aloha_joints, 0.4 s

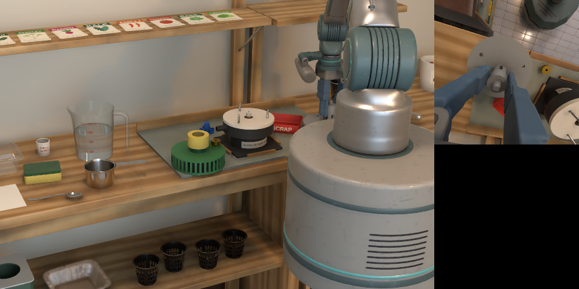R joints 9 58 85 1 37 -27, 648 -99 103, 0 1 -100, -30 95 1, 31. Torso joints 326. Base. Camera -1252 515 867, 90 -14 -41, -15 -99 2
[0.162, 1.020, 1.482, 0.014, 0.639, -0.475, 0.34, 0.326, 0.000, 0.000, 0.000]

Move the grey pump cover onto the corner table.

[0.161, 1.102, 1.455, 0.013, 0.578, -0.473, 0.22, 0.326, 0.000, 0.000, 0.000]
